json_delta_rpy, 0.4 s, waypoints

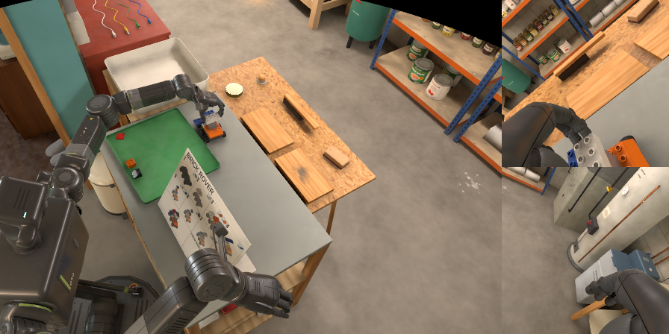R 604 -171 446, 0 0 -100, 100 0 0, 96, tips 15 -12 123, 21 106 124, 4 106 125, -13 107 122, -28 104 102. L 464 690 117, 0 -1 -100, -89 -46 0, 57, tips 16 -13 124, 24 -85 125, 7 -85 125, -10 -43 56, -22 -42 51. Base. Camera 531 -422 1298, 6 58 -81, 100 -3 6

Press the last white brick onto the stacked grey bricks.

{"right": {"position": {"x": 0.0, "y": -0.1, "z": 0.0}}, "left": {"position": {"x": 0.5, "y": 0.3, "z": 5.6}, "rotation": {"roll": 0.4, "pitch": -0.1, "yaw": 0.0}, "grip": 0.44, "thumb": {"thumb_x": 4.5, "thumb_y": -46.1, "thumb_z": -16.0}, "index": {"index_x": -2.7, "index_y": 25.2, "index_z": -3.8}, "middle": {"middle_x": -1.8, "middle_y": 25.4, "middle_z": -6.9}, "ring": {"ring_x": -0.3, "ring_y": 0.6, "ring_z": 0.2}, "little": {"little_x": 0.7, "little_y": 0.8, "little_z": 0.7}}}
